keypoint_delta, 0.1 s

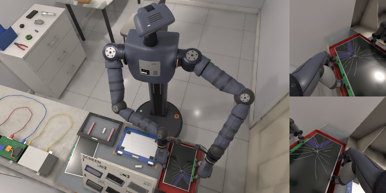R 42 1225 265, 25 97 -8, -33 1 -94, 36, tips 12 12 124, 13 82 125, 6 43 75, -10 40 66, -20 35 60. L 209 1227 209, -26 96 10, 32 -1 95, 37, tips 13 -11 124, 13 -83 125, 6 -43 74, -10 -40 66, -20 -35 61. Base. Camera 1283, -7 85 52, 100 8 0

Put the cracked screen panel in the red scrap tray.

R510512498493503508490503500t504500500i502501500m500500500r500500499l500500500 L490512502513503492515503500t504501501i502500500m500500500r499500500l500500500 B500500500
